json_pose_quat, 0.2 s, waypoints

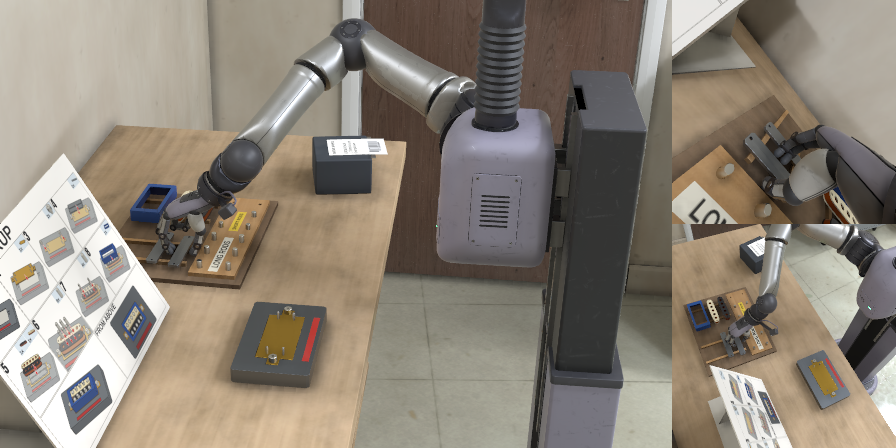R 566 -115 874, 7 0 -100, 100 -4 7, 27, tips 13 20 104, 20 59 105, 5 59 105, -8 34 56. Base. Camera 120 1548 1809, 9 -88 -46, -99 -11 1
{"arm": {"position": [0.566, -0.115, 0.874], "rotation": [0.026, 0.722, 0.691, 0.024], "gripper": 0.027, "thumb": [0.013, 0.020, 0.104], "index": [0.020, 0.059, 0.105], "middle": [0.005, 0.059, 0.105], "ring": [-0.008, 0.034, 0.056]}, "base": [0.000, 0.000, 0.000]}

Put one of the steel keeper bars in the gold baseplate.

{"arm": {"position": [0.567, -0.114, 0.875], "gripper": 0.019, "thumb": [0.013, 0.024, 0.104], "index": [0.020, 0.054, 0.105], "middle": [0.005, 0.055, 0.105]}}
